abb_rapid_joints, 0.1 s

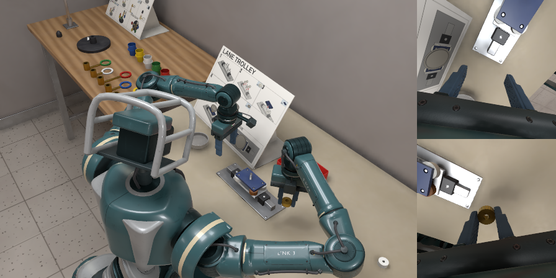R joints 110 55 -87 116 -70 102 -148, 376 -217 92, 0 0 -100, 53 -85 -1, 29. L joints 109 28 -85 101 109 -100 -7, 410 76 103, 0 1 -100, -99 -13 0, 68. Torso joints 247. Base. Camera -360 -650 1029, 52 55 -65, 73 -69 0
T_ROB_R: MoveAbsJ [110.1,54.9,-86.6,116.4,-70.2,102.2,-148.0], vmax, fine, tool0;
T_ROB_R: g_MoveTo 28.7;
T_ROB_L: MoveAbsJ [108.8,27.6,-85.4,100.8,109.0,-100.0,-7.2], vmax, fine, tool0;
T_ROB_L: g_MoveTo 68.0;
Set_torso [246.6];
Set_base [0.0,0.0,0.0];

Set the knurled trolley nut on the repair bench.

T_ROB_R: MoveAbsJ [109.3,63.6,-86.8,117.6,-72.1,104.3,-149.1], vmax, fine, tool0;
T_ROB_R: g_MoveTo 17.7;
T_ROB_L: MoveAbsJ [108.8,18.5,-84.3,95.9,109.0,-99.7,-8.7], vmax, fine, tool0;
Set_base [-0.1,0.0,0.0];
